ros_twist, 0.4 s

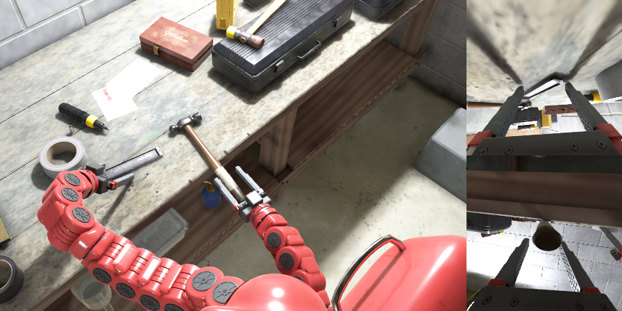R 534 427 40, 53 84 -8, -85 53 0, 58. L 435 724 17, 74 2 -67, -3 100 0, 80. Camera -78 172 1045, 55 22 -81, 40 -92 2

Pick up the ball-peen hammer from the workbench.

right_twist: {linear: {x: 0.004, y: 0.003, z: -0.005}, angular: {x: 0.07, y: -0.04, z: -0.02}}
right_gripper: {position: 0.058}
left_twist: {linear: {x: -0.038, y: -0.062, z: 0.001}, angular: {x: 0.00, y: 0.00, z: 0.00}}
left_gripper: {position: 0.080}
